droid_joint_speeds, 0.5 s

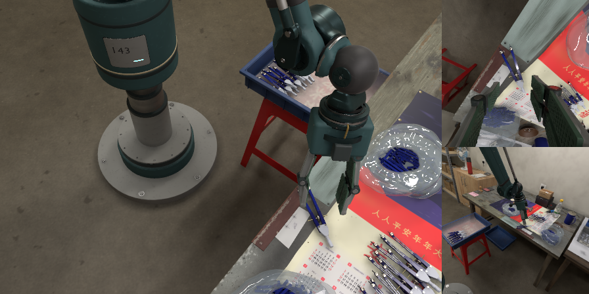R joints -39 37 148 -15 77 50, 706 456 839, 33 -5 -94, 15 99 0, 70. Torso joints 169. Camera 1083 196 1635, -55 5 -83, 9 100 0

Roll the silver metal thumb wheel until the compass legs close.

[0.14, 0.18, -0.06, 0.40, 0.34, -0.17, 0.97, 0.000]
